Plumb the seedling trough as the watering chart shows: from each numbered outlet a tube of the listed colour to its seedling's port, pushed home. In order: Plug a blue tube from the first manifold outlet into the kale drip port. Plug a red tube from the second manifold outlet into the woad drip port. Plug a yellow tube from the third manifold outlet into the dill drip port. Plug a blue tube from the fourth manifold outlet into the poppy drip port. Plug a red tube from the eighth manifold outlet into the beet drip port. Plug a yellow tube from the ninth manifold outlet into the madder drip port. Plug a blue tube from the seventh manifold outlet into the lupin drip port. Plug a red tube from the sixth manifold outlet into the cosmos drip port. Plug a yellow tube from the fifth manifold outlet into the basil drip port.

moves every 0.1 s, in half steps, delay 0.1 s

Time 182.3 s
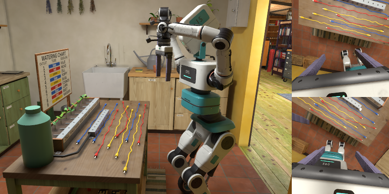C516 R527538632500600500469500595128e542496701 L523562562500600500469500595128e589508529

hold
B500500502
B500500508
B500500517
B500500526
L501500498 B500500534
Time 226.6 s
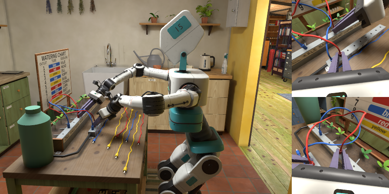C516 R399623576436561453440500580012e486567667 L426632562439568540555500584012e506571472

R502498501
R499500502 L503500500
hold
hold
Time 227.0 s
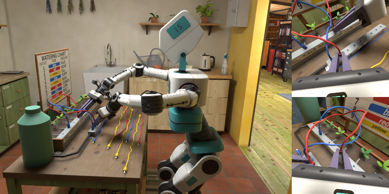C516 R399623576437563454441500580012e486567666 L426632562440570539555500584012e505571473

R502500501500500500512 L503500500500500500512
hold
hold
hold
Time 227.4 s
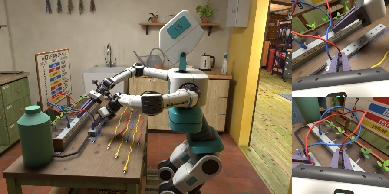C516 R399623576437562453440500580012e486567666 L426632562439569539554500584012e506571473

R500500500
hold
R502500501
R512492507503500500500 L505494497498502499500
R525480517504498498500e509472520 L511484493497502497500
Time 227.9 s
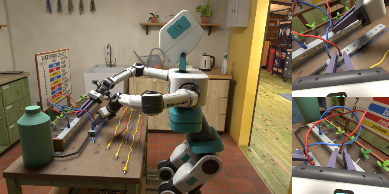C516 R399623576437563454440500580024e486567666 L426632562440569539555500584024e506571473

R538462529508496496500 L519472487494504498500
R549444538513494493500 L524464483491506495500
R552432540520490488500 L526458480486508491500
R554428539525488485500 L529458480482510490500
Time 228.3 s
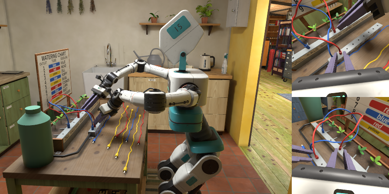C516 R407615582440567456438497579024e489559673 L430626559442572538557502582024e509568471

R557440538530486483500 L530460476478512490500
R561456539530486483500 L531462468474514487500
R564474542530486483500e519462502 L533462462473516486500
R567486544528486484500e519466505 L536462459471518484500
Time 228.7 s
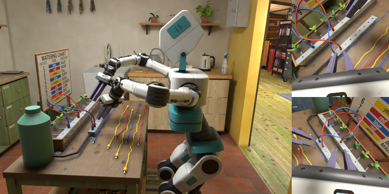C516 R419602591452581466430489571024e494549676 L437617553452582530565510575024e511561471

R567490547528488484500e518472507 L538464456470518483500e504462511
R569490548527488483500e516474505 L538464456469518485500
R569490548527488483500e516474503 L537462455469518485500
R567492547528486484500 L535464454469518485500
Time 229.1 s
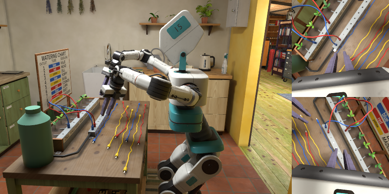C516 R433599601464591479423484561024e498542678 L445609544465592517576517563024e512554472

R564500552530486483500 L534476452467518483500
R563512556531486481500 L532490448467516483500
R556528561531486481500 L527510445469516485500
R552540566532486482500e503498505 L525526441470518483500
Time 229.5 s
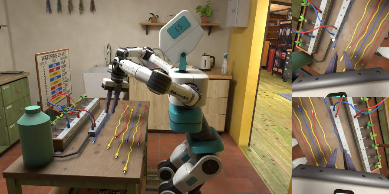C516 R447598612477597497415481549024e501539679 L453603534477597499586521547024e512549475

R548548568532486482500e503500505 L524536439470518483500
R548548568532486482500e501504506 L524540439469516485500
R548548568532486482500e498508506 L525540441469516485500
R547548569532486482500e496508505 L524538439469518485500
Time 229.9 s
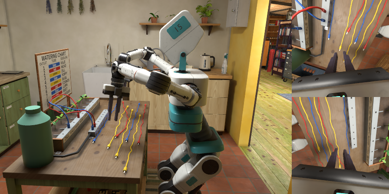C516 R459608627488598518408482535024e502539681 L458610521487597479594519530024e511550475

R547548569531486481500e495510503 L522538441469518485500
R544548567531486481500e493512499 L521538442470518486500
R538550562532486482500 L519542448470518486500
R531550554531486484500 L515546453470518483500
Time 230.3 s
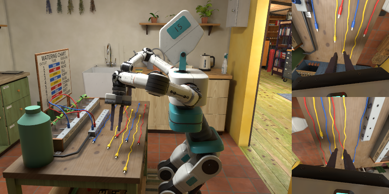C516 R470620643498591542402489519024e500542681 L464620506494590456599512511024e510553475

R525550546531488484500 L510548459471516484500e476506517
R518548538528488484500 L507546467474516487500
R511536527520490488500 L505536475479512491500
R507524516513494493500 L503524487487508494500
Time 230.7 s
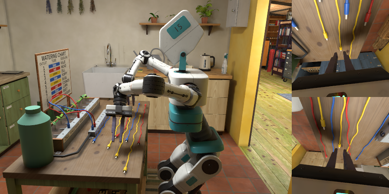C516 R475631653504579561400498508024e495547676 L466630498497579439600501497024e505555478

R504510508 L502510494494504498500
hold
R500500500 L500500500500500500500
hold
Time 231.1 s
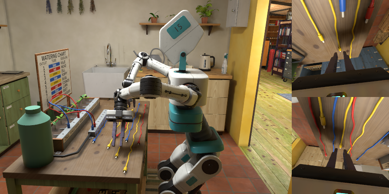C516 R475633654504576564400500506024e494548675 L466632497497577436600500494024e504555479

R500500500
hold
R500502500 L500502500
R500512503 L500514497
R501526506 L499526492
R501536506500498500500 L499536489
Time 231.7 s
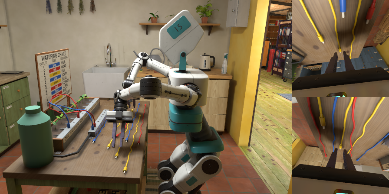C516 R475635655504577564400500506024e494549675 L466634496497576436600500494024e504556479

R501540506 L500540487
R501530506 L500532490
R502518504 L499520494
R500508503
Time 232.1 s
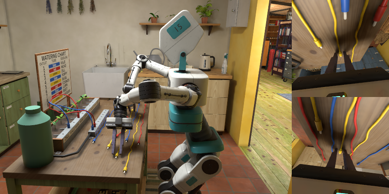C516 R476642656503576564400500506024e492553675 L466642494497576436600499494024e503560478

hold
hold
R500504500500500500476 L501502498500500500476
hold
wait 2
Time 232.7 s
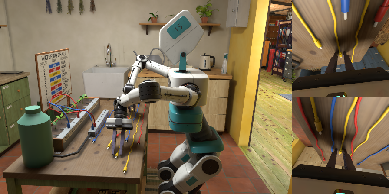C516 R476642656503576565400500505024e492553675 L466642494497577436600500495016e503560478

hold
hold
hold
hold
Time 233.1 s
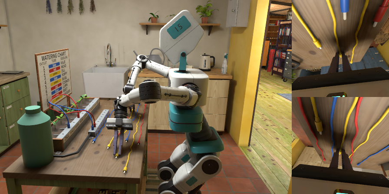C516 R476642656504576565400500506012e492553675 L466642494497577436600500494012e503560478

R497492500e504490501 L498492499
R497478500e509482502 L498478499
R500458500497502500500e515472510 L499458502503500503500
R500442497493502502500 L499442502507498503500
R496434492486504504500 L499432502515494504500e537474476
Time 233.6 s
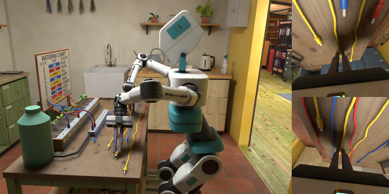C516 R475637656504577564400500506012e494550676 L466637494496577437600501494012e505558477

R496430489478508508500 L497430503522492508500e547478471
R494430485471510510500 L493430505528490510500e552486468
R492430481468510510500 L493430505532488511500
R491430480468512510500 L493430505534486509500
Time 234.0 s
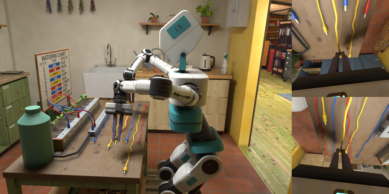C516 R474622654501587550401495511012e502542686 L465622494494586450600507500012e515554470

R491428482468512510500 L493430505532486511500
R491428482468510510500e544486541 L492428506532488511500
R491428480467510512500e542488537 L494428508532488511500
R491426480467512512500e539494534 L492428506532488511500
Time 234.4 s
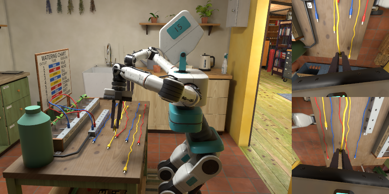C516 R473606649497596527403491521012e512539696 L464606496491596473598513513012e524555464

R490428481467512512500e536498532 L492428506534488512500
R490428481467510512500e533500527 L492426506534488512500
R489430478468510510500e528500523 L489428507532486511500
R482442475468512510500 L478442508531484510500
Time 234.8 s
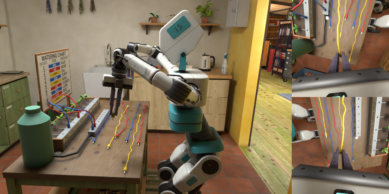C516 R470590645489599503406489532012e520538703 L462590497484599497595517526012e530555462

R473458470468514510500 L466460511532484508500
R462480464470516509500 L450482514532482508500
R453496459468518508500 L439496515531480507500
R447504457468520508500 L433502515529480506500
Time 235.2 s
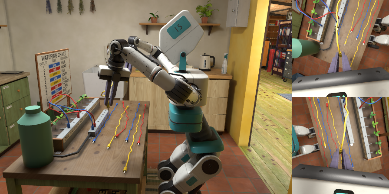C516 R465581638481596482411491544012e522540706 L455581500476595518590514541012e530555462

R449504458468520508500 L431504516531478507500e486502504
R449502458470518509500 L431504516531478507500e489504504
R449502458470518509500 L432502514532478505500e486508504
R450504457468520508500 L432504514532478505500e483510505
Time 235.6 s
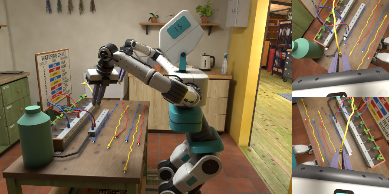C516 R454581629472589463418498558012e520544707 L440581503469588535582506558012e526555463

R451506455470518509500 L432506514529480506500
R453514447474516507500e487512497 L433512513525480507500
R456524436478516508500e480504486 L434518511522480508500
R464536424484514507500e472500477 L436528509518482507500
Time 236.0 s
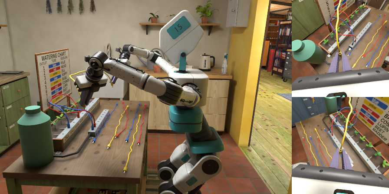C516 R443583619462577449427508568012e517548707 L425583506460578548572495570012e522557465

R469544415487514507500e464494465 L437536508513484506500
R470550411489514507500e458490453 L437540508511486506500
R471552409489512507500e457488445 L438542506511486506500
R471552412489512507500 L438542509511484506500
